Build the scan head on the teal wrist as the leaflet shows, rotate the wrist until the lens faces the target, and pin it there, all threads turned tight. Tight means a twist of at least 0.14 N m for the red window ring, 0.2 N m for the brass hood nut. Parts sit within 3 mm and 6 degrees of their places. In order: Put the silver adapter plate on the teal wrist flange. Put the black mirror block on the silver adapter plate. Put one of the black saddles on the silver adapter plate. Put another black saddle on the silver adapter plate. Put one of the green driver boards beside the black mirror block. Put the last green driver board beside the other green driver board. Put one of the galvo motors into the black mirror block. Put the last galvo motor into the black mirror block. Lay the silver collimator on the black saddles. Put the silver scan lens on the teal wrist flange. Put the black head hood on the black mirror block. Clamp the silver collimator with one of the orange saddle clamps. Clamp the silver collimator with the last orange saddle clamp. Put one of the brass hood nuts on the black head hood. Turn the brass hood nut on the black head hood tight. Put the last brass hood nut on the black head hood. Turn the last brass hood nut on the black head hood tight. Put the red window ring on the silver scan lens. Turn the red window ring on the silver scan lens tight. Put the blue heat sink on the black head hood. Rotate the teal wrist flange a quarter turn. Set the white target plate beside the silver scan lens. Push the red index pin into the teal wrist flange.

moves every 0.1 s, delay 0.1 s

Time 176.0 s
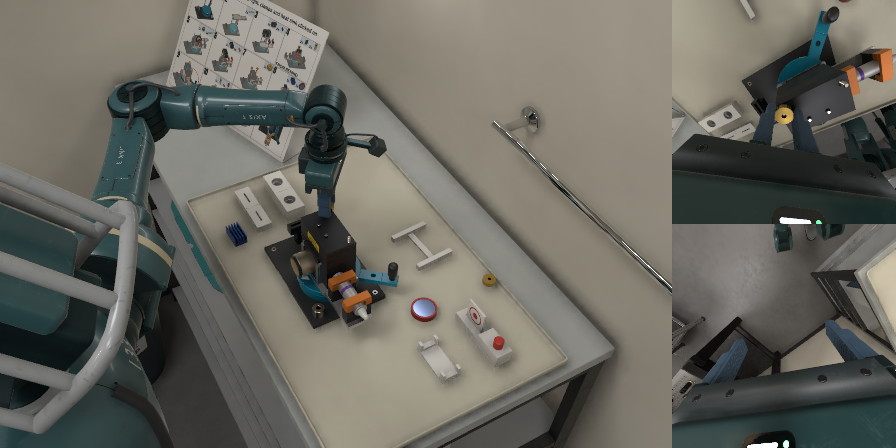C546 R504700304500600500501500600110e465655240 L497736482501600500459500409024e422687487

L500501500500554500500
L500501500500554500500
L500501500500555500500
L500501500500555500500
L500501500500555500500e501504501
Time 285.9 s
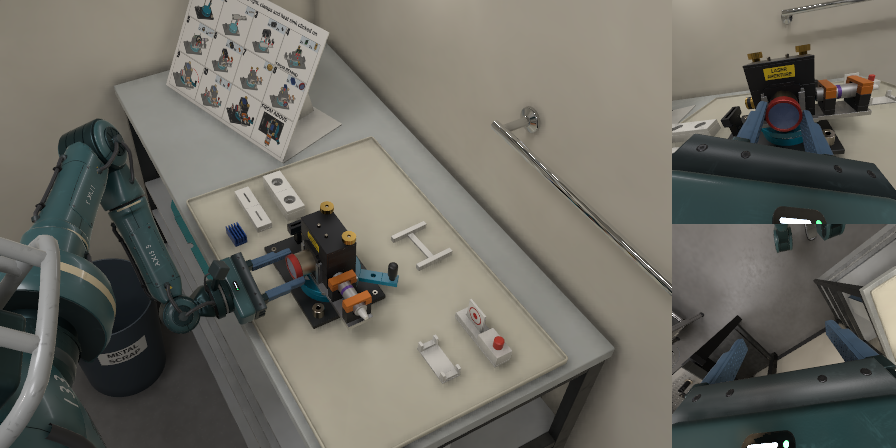C546 R494700297500600500493500600110e461655231 L484753464588499548545535418047e404696473

L500499499519500511500
L500499499523500513500
L500500499524501513500
L500501500524501513500
L499501500521500512500
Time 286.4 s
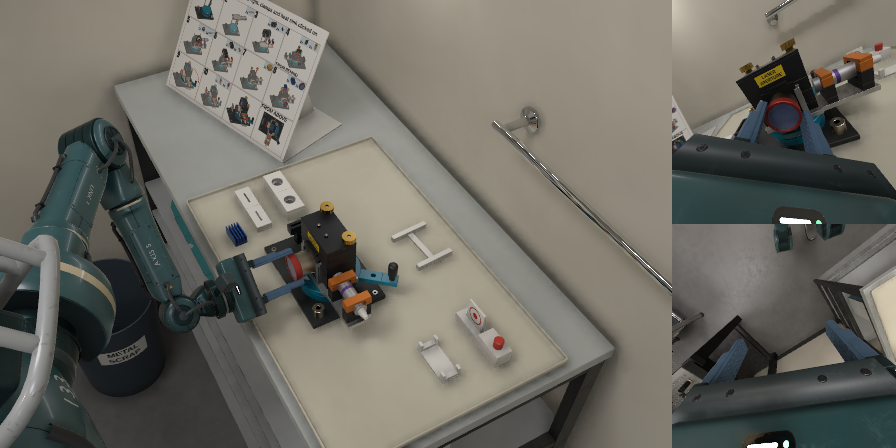C546 R494700297500600500493500600110e461655231 L484753463588500548534570437046e404695473

L499501500513500508500
L499500500505500503500
L500500500
hold
hold
L500500500501500501512
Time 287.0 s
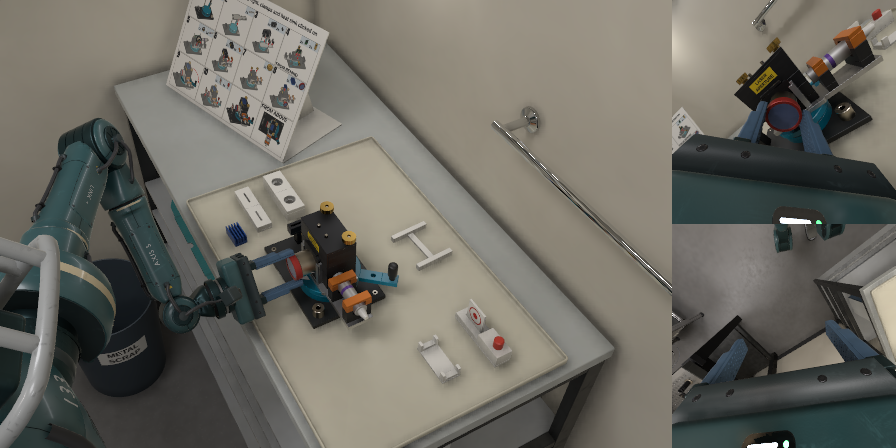C546 R494700297500600500493500600110e461655231 L484753463588500548528581449046e404695473

hold
hold
hold
L498500499
L495500498
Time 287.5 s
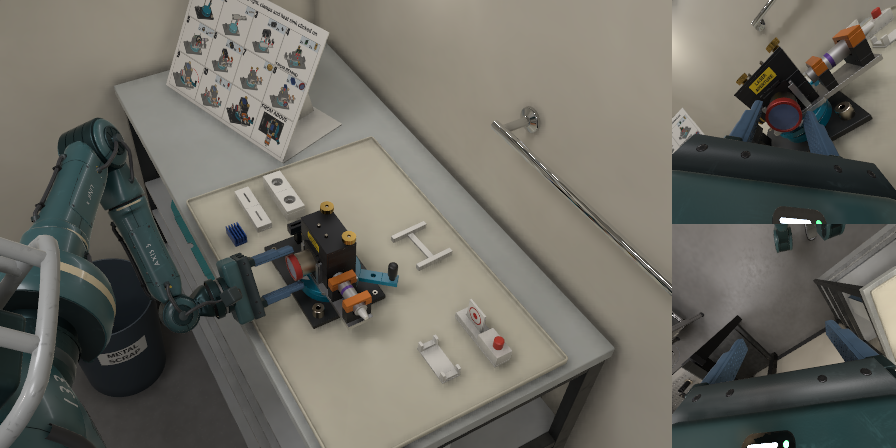C546 R494700297500600500493500600110e461655231 L484753463588500548527582449058e404695473

L490499495
L484496491
L485491491502505504500
L492486495504513511500
L497487498505519518500
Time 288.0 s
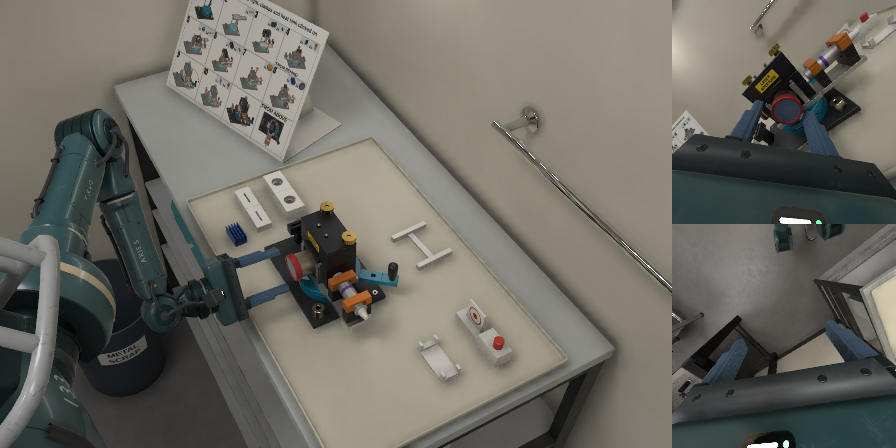C546 R494700297500600500493500600110e461655231 L478749460592506540516585450058e404684473

L497492501505522525500
L494497504504522531500
L491499506504519534500
L488501509503514536500
L486502512502509537500
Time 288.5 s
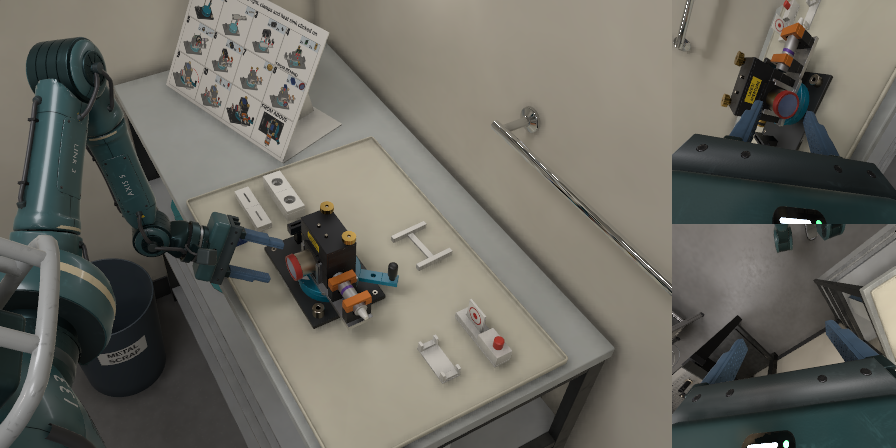C546 R494700297500600500493500600110e461655231 L474747462582557509450578462058e411643457

L484502516503501537488e511463464
L482501520504491536500e509474472
L481500520501485534500e504486484
L480500519497483532500e498498499
L480499518493481528500e486512515
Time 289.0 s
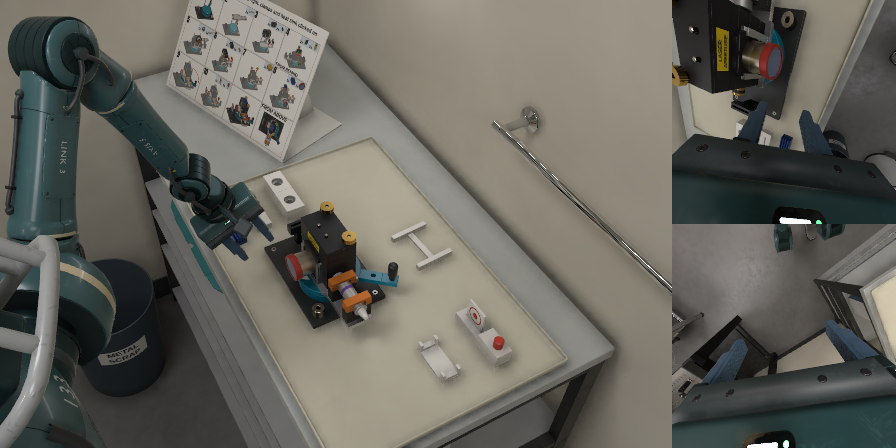C546 R494700297500600500493500600110e461655231 L464748472528594517419533451046e414632446

L482497515488480523500e479523526
L485497511485483516500
L490498507488489509500
L494499504493494504500
hold
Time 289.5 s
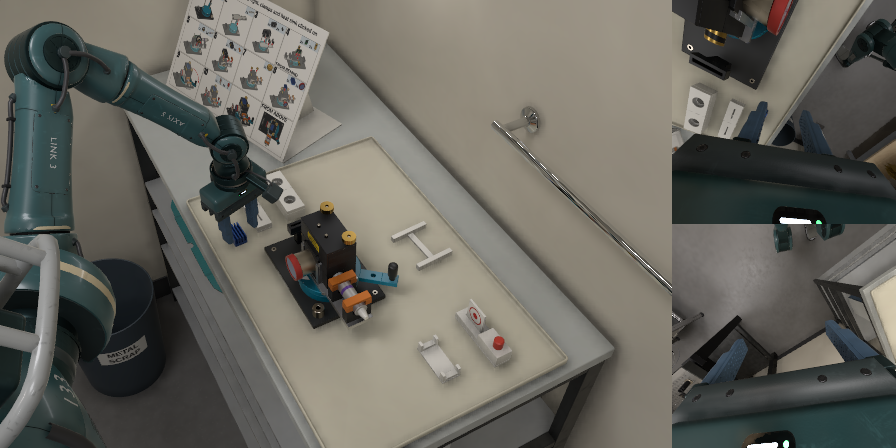C546 R494700297500600500493500600110e461655230 L458746478501600500431500428046e406641455

hold
hold
Le497503502
Le488510507
Le482516511
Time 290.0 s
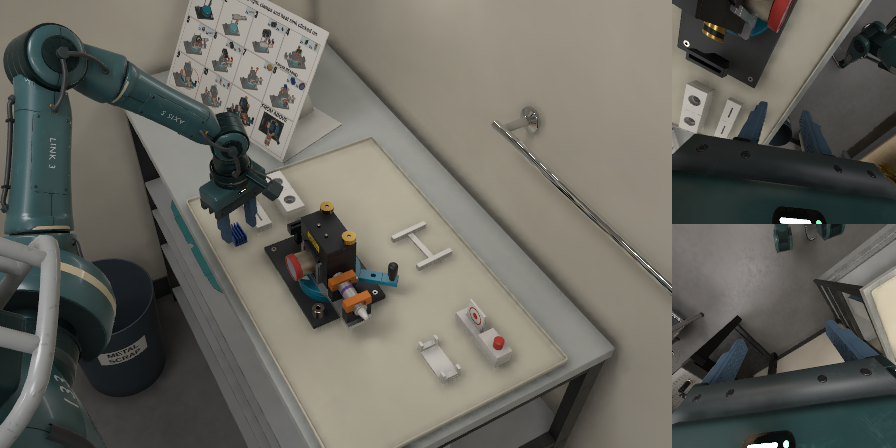C546 R494701297499600500493500600110e461655231 L458746478500600500431500428046e404643457

Le480520513
Le481522513
Le482523511
Le484524510
Le485525510
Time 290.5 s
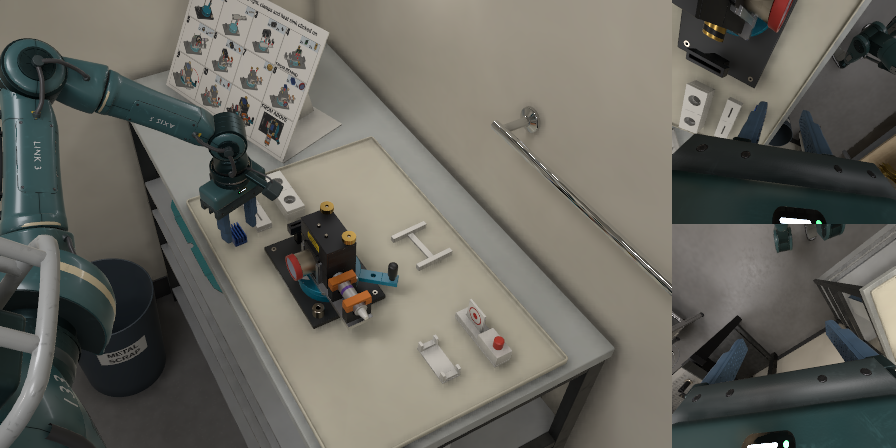C546 R494701297499600500493500600110e461656231 L458746478501600500431500428046e393655463

Le487524509
Le489524508
Le490525507
Le491522505
Le493523505
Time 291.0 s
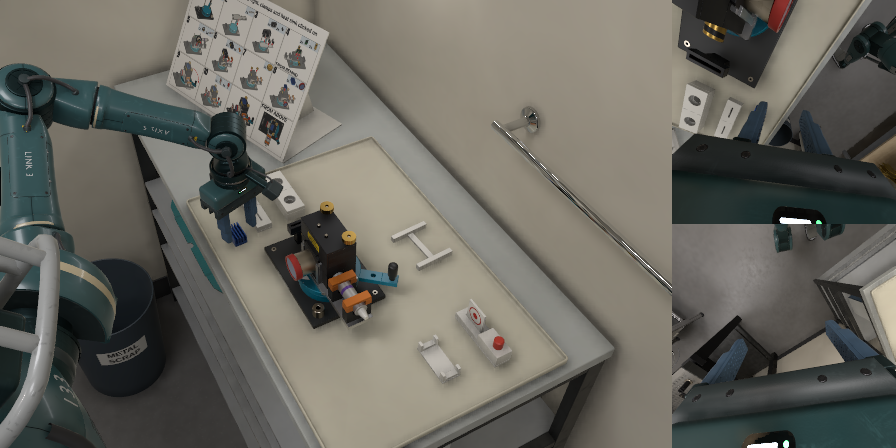C546 R494701297499600500493500600110e461656230 L458746478501600499431500428046e387668467

Le493521504
Le496521504
Le496520503
Le496517502
Le498518502
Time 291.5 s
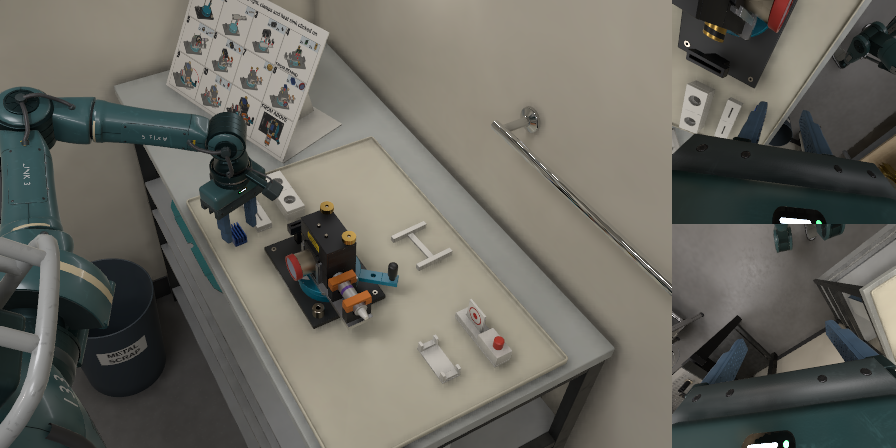C546 R494701297499600500493500600110e461655230 L457746478501600500431500428046e384679469

Le499518502
Le498517501
Le499516501
Le500514501
hold
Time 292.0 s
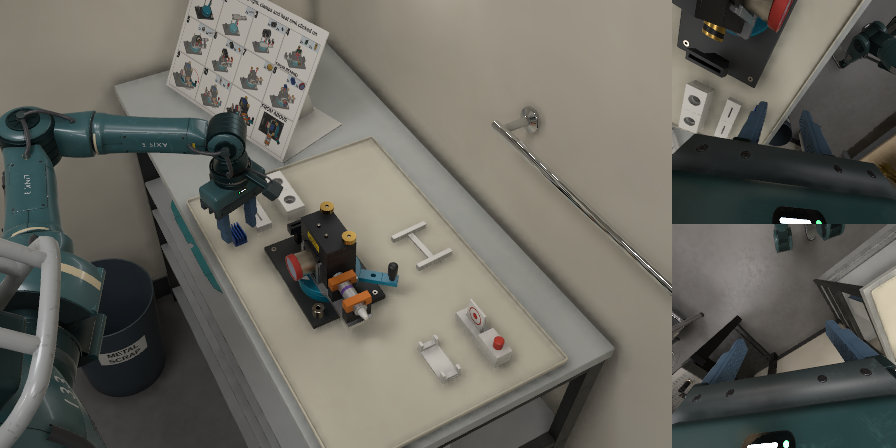C546 R494700297500600500493500600110e461655231 L457746478501600500431500428046e383688470

hold
L500500500
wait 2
L499503504500501500500
L497508510500503500500
L495515519500506500500
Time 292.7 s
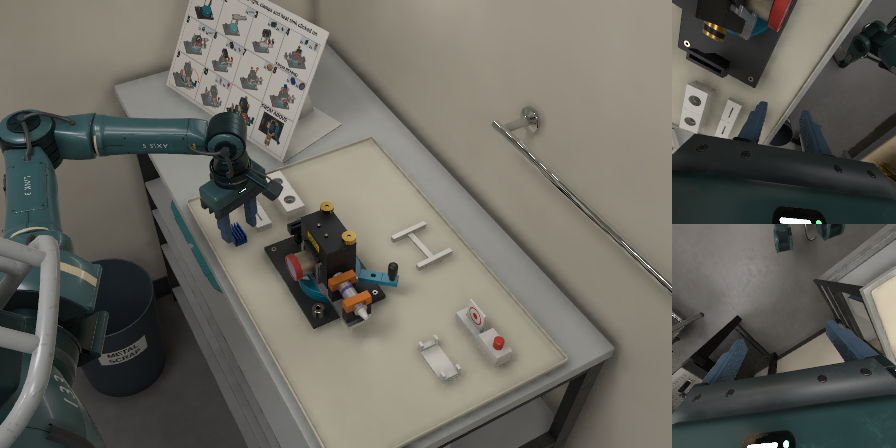C546 R494700297500600500493500600110e461655231 L457747479500600500430500429046e383688470

L493521526500509500500
L491525530500511500500
L491526531500513500500
L492523527500511500500
L494517522501508500500
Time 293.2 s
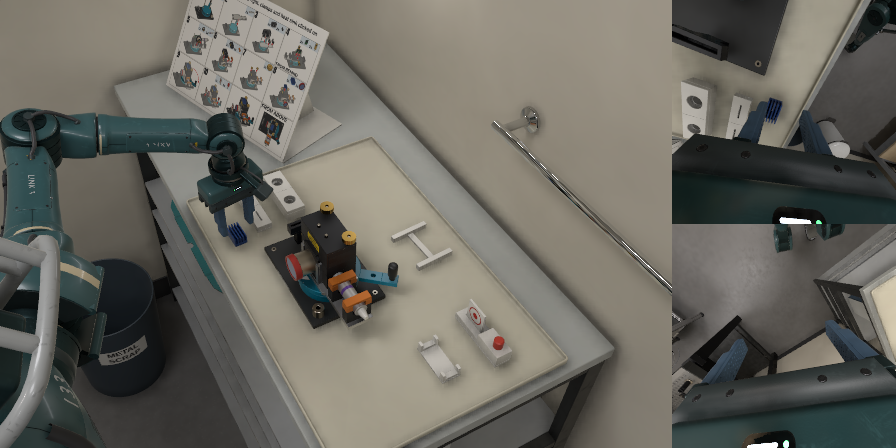C546 R494700297500600500493500600110e461655231 L453760494500600499418499443046e384688470

L496511515501505500500
L497507509
hold
L500501501
hold
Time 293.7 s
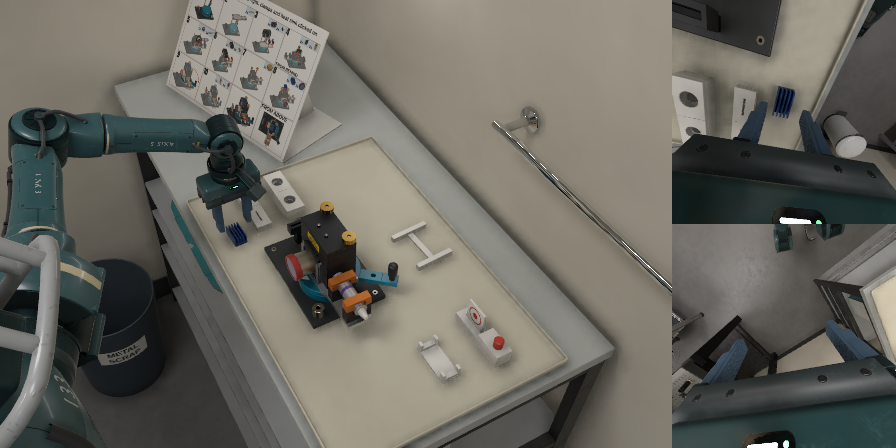C546 R494700297500600500493500600110e461655231 L452764500500600500414500448046e386688470

L500500500
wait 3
L500503500
L500507500
L500512500
L500516500
L499515500
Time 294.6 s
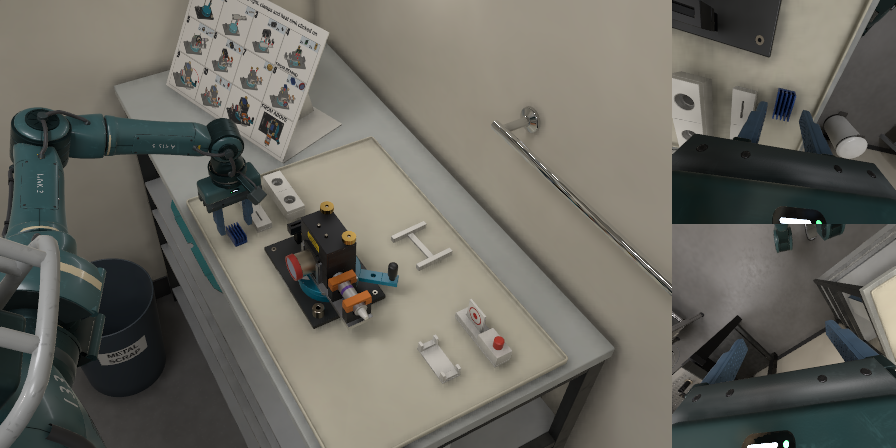C546 R494700297500600500493500600110e461655231 L452767500500600500414500448046e387688471

L499512500e502503501
L500508500e502504501
L500505500
hold
hold
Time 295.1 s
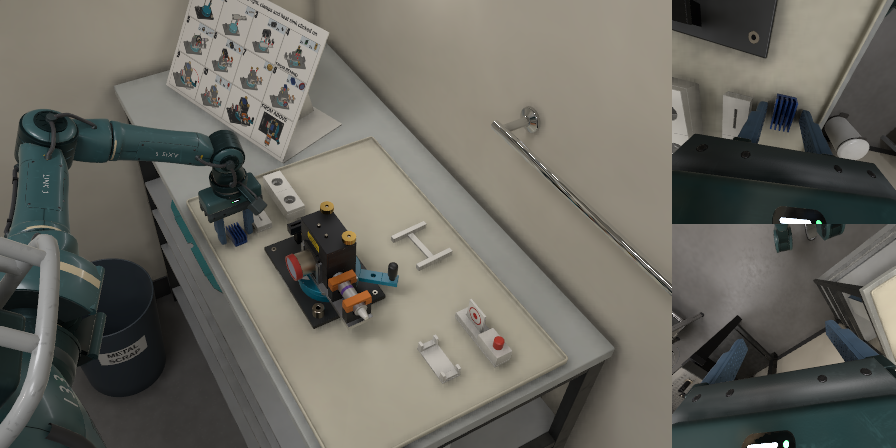C546 R494700297500600500493500600110e461655231 L451773500500600500414500448046e388689471

L501500500499501500460
L500500500499501500460
L500500500500500500460
L500500500501500500466
L500500500500500500500
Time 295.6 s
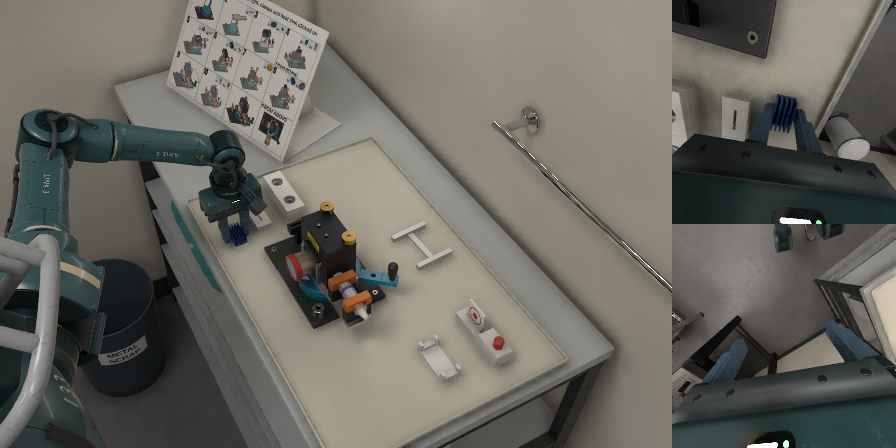C546 R494700297500600500493500600110e461655231 L451773500500600499414500449026e388689471

hold
hold
hold
L500494500
L500486500
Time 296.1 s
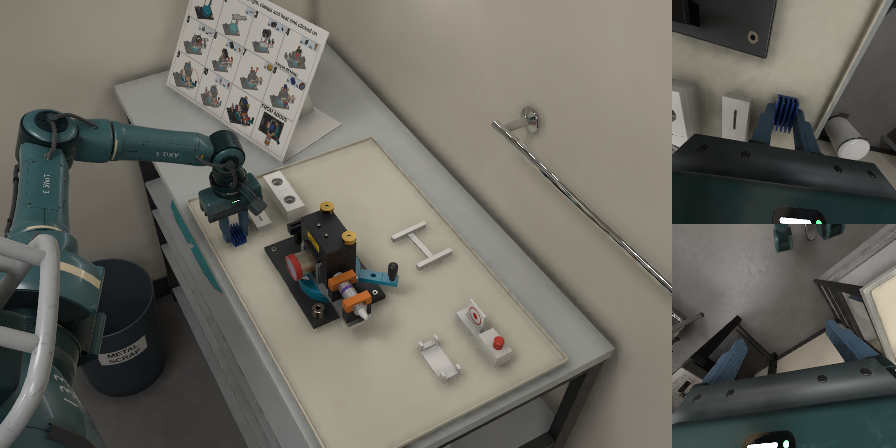C546 R494700297500600500493500600110e461655231 L451772500500600499414500449026e388689471

L501476500
L503466499
L507452496
L513441491e499503500
L523441485500501500500
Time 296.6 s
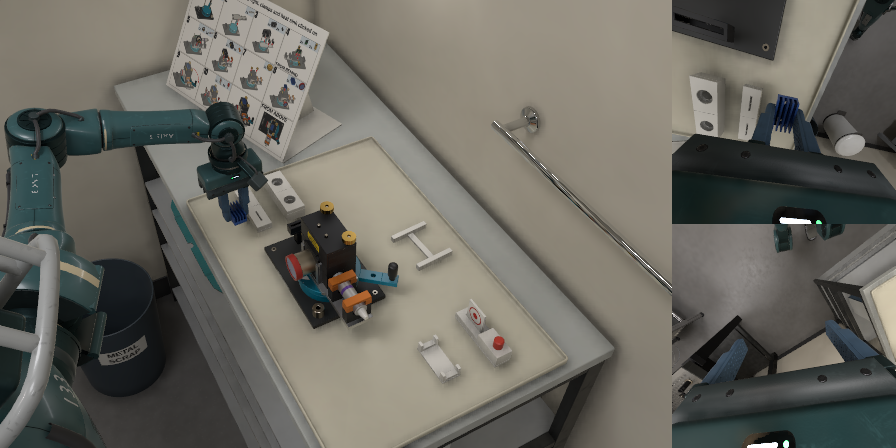C546 R494700297500600500493500600110e461655231 L454750498500600499414500449026e385689470

L533448478
L544462471500502501500
L552475466
L556485463500501500500
L554491464500501500500
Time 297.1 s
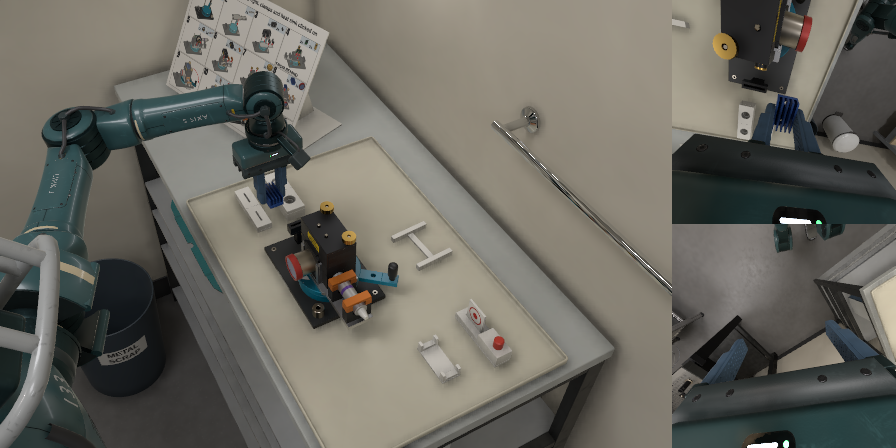C546 R494700297500600500493500600110e461655231 L478731482500600499413500451026e405690474

L546496469
L537501475500501499500
L523506484500501499500
L511508492
L504505497
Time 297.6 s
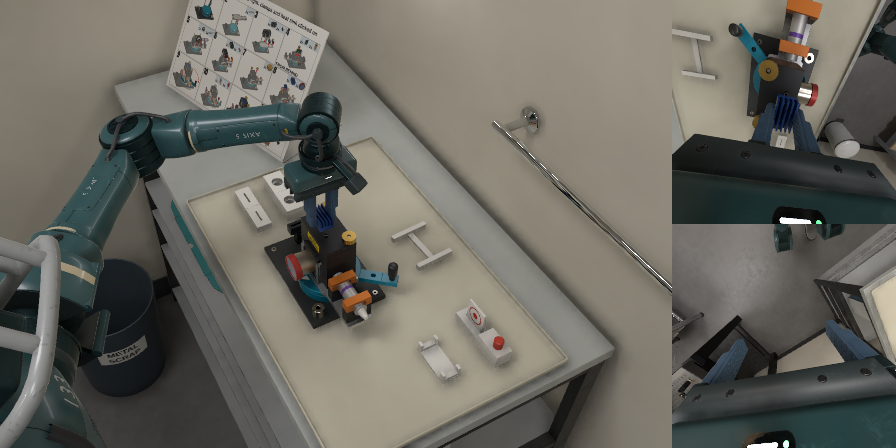C546 R494700297500600500493500600110e461655231 L495732470500600500412500452026e422692472

hold
hold
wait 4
L500501500
L498503500
L498505500500499500500
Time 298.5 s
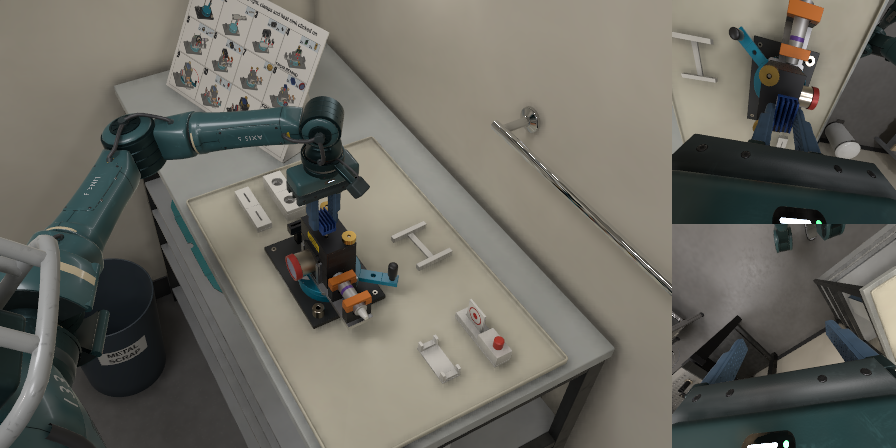C546 R494700297500600500493500600110e461655231 L495733470500600500412500452026e421692472

L499505500
L500505500
L500505500
L500505500
L499505500
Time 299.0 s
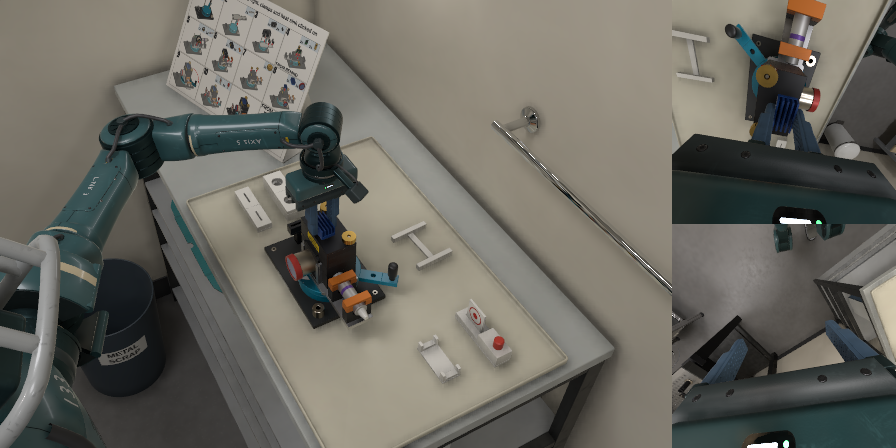C546 R494700297500600500493500600110e461655231 L495736470500600500413500452026e421692472

L499505500
L500505500
L500506500
L500508500
L500510500
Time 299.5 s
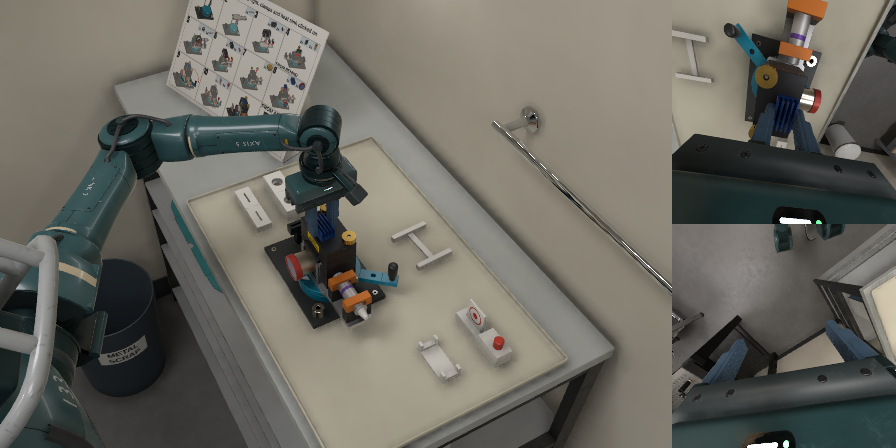C546 R494700297500600500493500600110e461655231 L495736470501600500413501452026e420693472

L499512500
L499513500
hold
L501501501500500500500
L500501500499500501500
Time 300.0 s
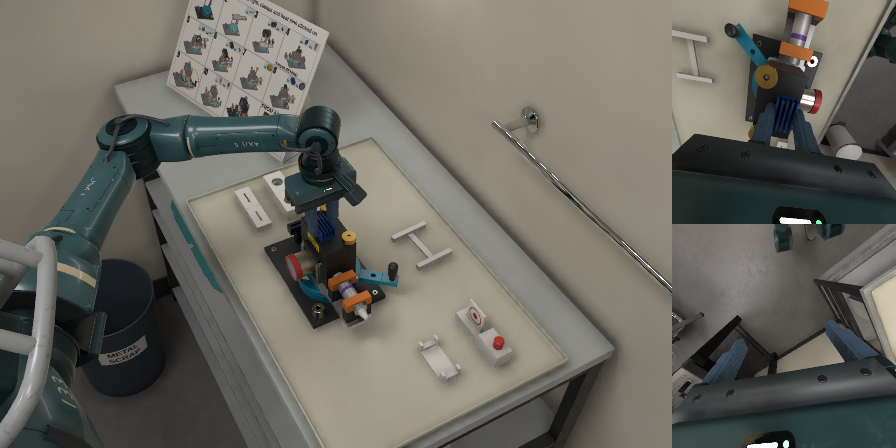C546 R494701297500600500493500600110e461656230 L495737470501600500413501452026e420693472

hold
hold
hold
hold
L500501500500500500510
L500501499500500501500
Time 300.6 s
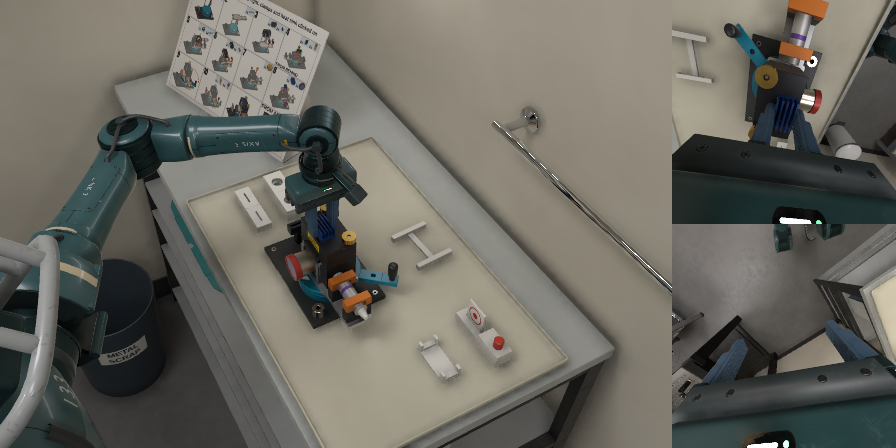C546 R494700297500600500493500600110e461655231 L495737470501600500413501452030e420693472

hold
L500500500
hold
L500499500
L500496500
L500490500
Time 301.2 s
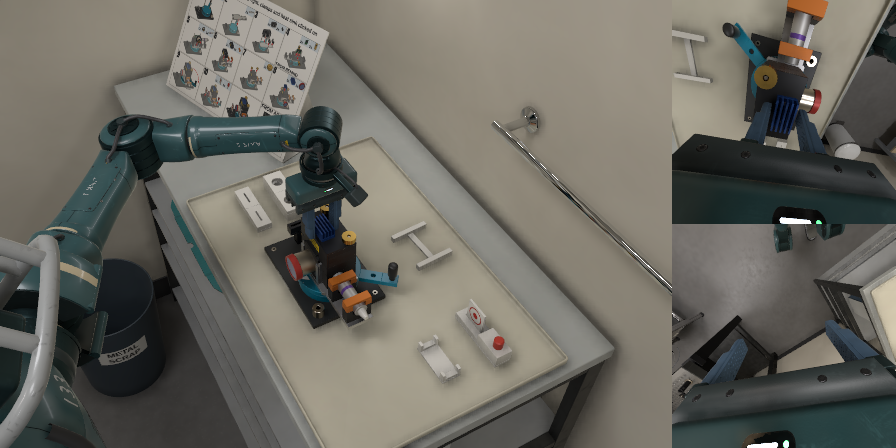C546 R494700297500600500493500600110e461655231 L495737470500600500413500451036e421693472

L500484500
L502478498500494500500
L505474496500485500510
L508479495500482500500
L509488494500485500500
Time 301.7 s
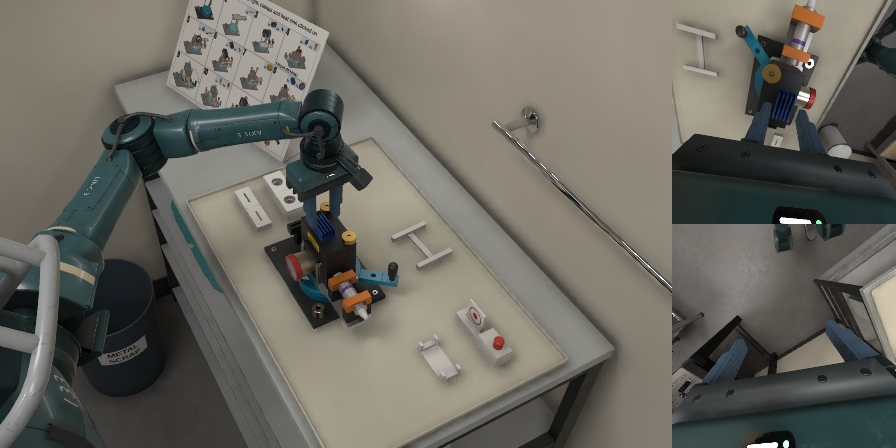C546 R494700297500600500493500600110e461655231 L496726469501600499420500440042e424691472

L507495495500491500500
L503498498500496500500
hold
hold
B502500500
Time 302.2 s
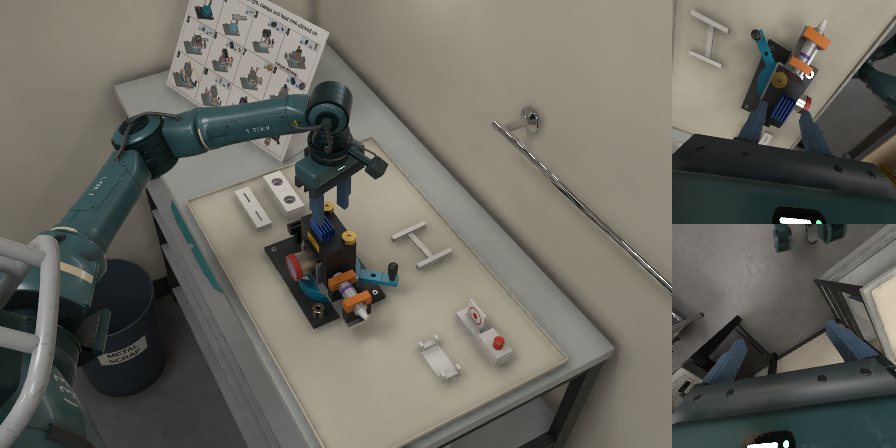C546 R494700297500600500493500600110e461655231 L499724467501600499428500430046e427691471

B512502499
B527505499
B539507498
B542507498
B534505499
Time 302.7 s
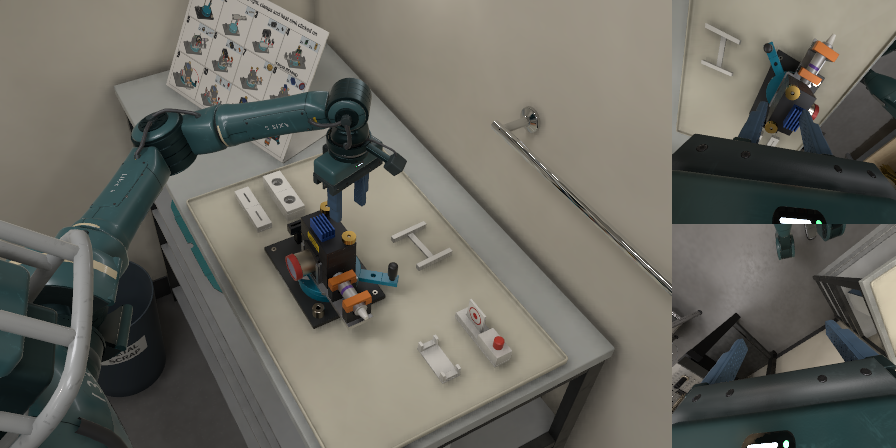C546 R506700300500600500493500600110e475655234 L512724470501600499428500431046e442691474

B519503500
hold
hold
hold
hold
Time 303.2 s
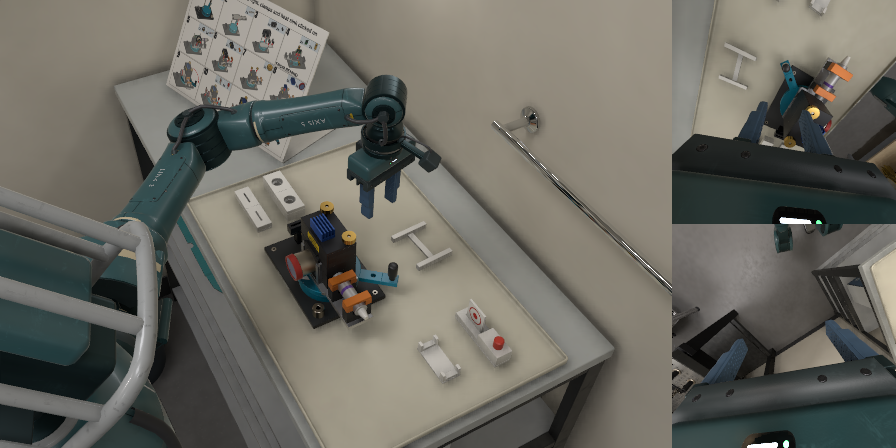C546 R513700301500600500493500600110e480655235 L518724471501600499428500431046e447691476

hold
hold
L500501500
L502506499500497500500
L504512497500493500500
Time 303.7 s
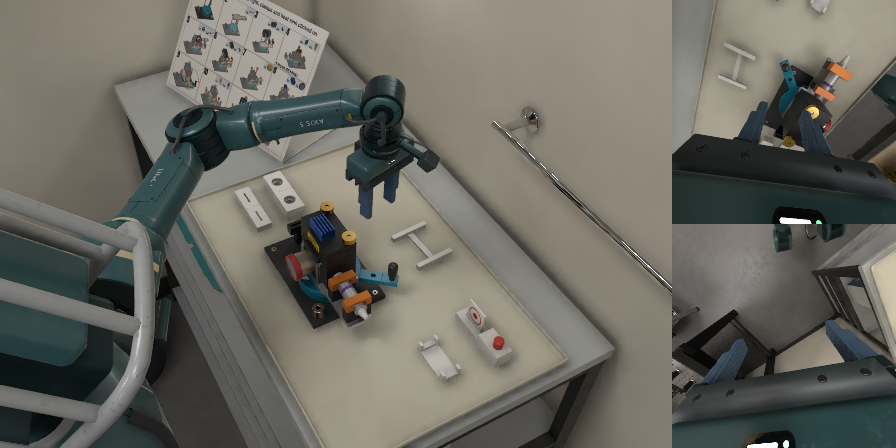C546 R513700301500600500493500600110e479655235 L519725471501600499429500430046e447691475

L507522494500486500500
L510531492500479500500
L511537491500473500500
L512538491500470500500
L510535492500475500500
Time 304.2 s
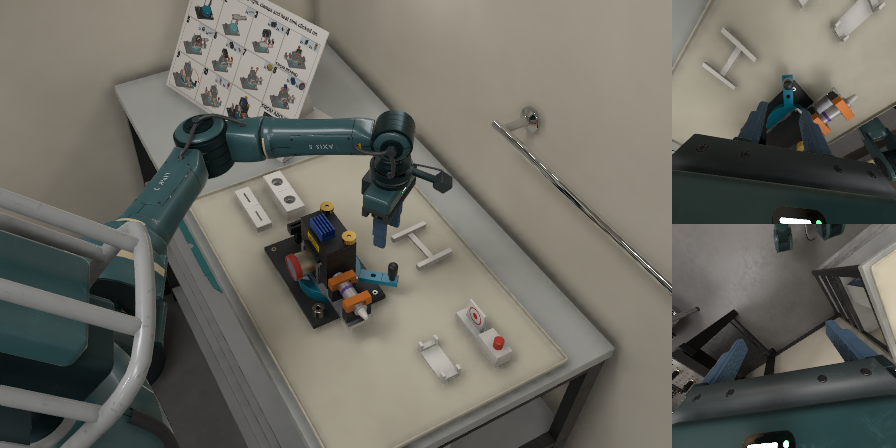C546 R513700301500600500493500600110e480655235 L524741467501600499464500407046e450695475

L507532494500482500500
L504528496500490500500
L502523499
L500518500
L499515500
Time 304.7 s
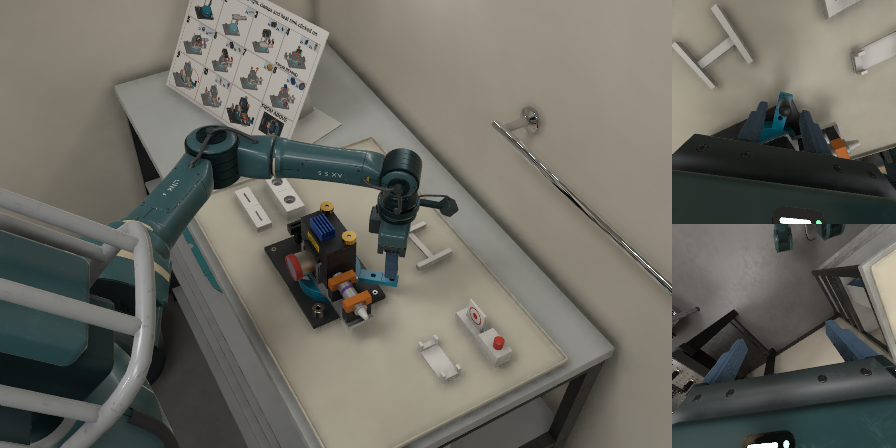C546 R513700301500600500493500600110e480655235 L527756465500600499480499402046e452699474

L500510500
L500506500500500499460
L500502500500500499460
L500500500500500500460
L500500500500500500465
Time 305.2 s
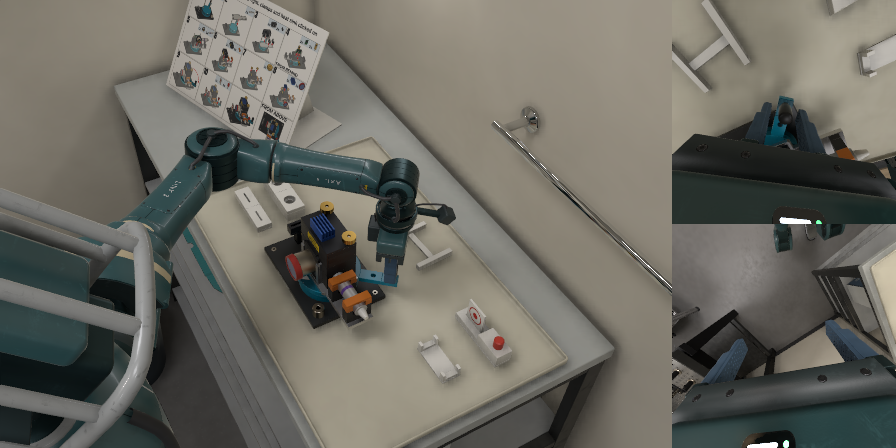C546 R513700301500600500493500600110e480655235 L527759465501600499480499402026e451700474

hold
L500500501
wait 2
L500500499500502500500
L499500497500504500500
L498500492500508500500
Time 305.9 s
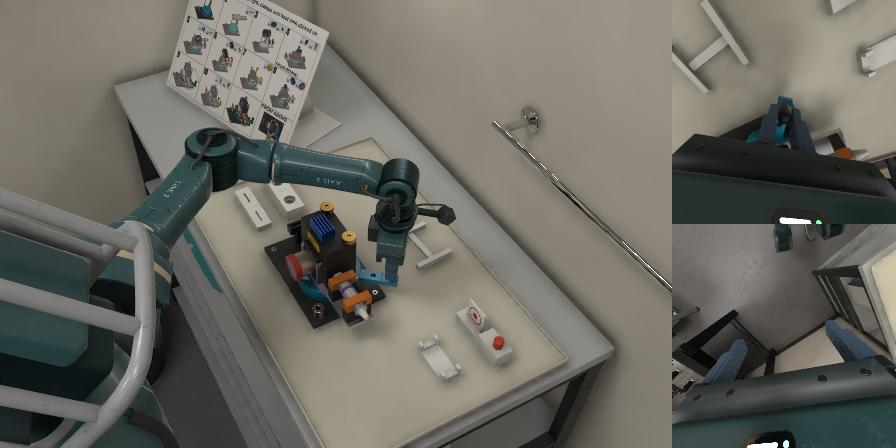C546 R513700301500600500493500600110e480655235 L527759465501600499479500402018e451700474

L496500487500512501500
L494500483500516501500
L492500480499519501500
L490500479499520500500
L488500479499521500500
